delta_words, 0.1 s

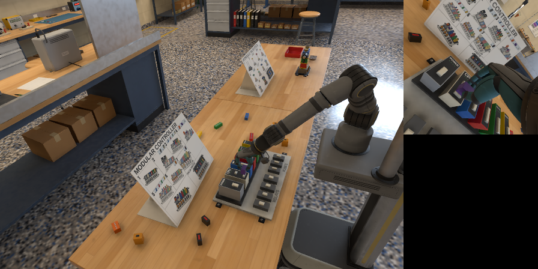R 121 759 768, 1 100 -2, -91 1 41, 12, tips 11 26 104, 15 51 105, 3 51 105. Base. Camera 889, -4 60 80, 100 7 0

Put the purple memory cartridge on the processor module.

R right 1 down 4 tipaway 1 close 12t502524490i501483493m501492497 B500500500
